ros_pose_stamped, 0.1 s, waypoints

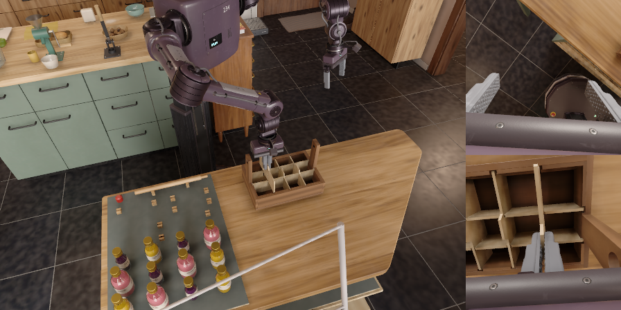R 461 -143 133, 5 -4 -100, -58 -82 0, 3. L 474 314 282, 17 -1 -99, -3 -100 0, 110. Base. Camera 947 -859 1070, -48 52 -71, 77 64 -5
right_pose: {position: {x: 0.4607, y: -0.1432, z: 0.1335}, orientation: {x: 0.953, y: -0.302, z: 0.029, w: 0.010}}
right_gripper: {position: 0.0033}
left_pose: {position: {x: 0.4737, y: 0.3141, z: 0.2822}, orientation: {x: 0.996, y: -0.017, z: 0.085, w: 0.001}}
left_gripper: {position: 0.1100}
base: {forward: 0.0000, left: 0.0000, turn_left: 0.000}

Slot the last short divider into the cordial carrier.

right_pose: {position: {x: 0.4643, y: -0.1472, z: 0.1152}, orientation: {x: 0.953, y: -0.302, z: 0.016, w: 0.006}}
right_gripper: {position: 0.0003}
left_pose: {position: {x: 0.4738, y: 0.3138, z: 0.2827}, orientation: {x: 0.996, y: -0.011, z: 0.085, w: 0.006}}
base: {forward: 0.0000, left: 0.0001, turn_left: 0.000}
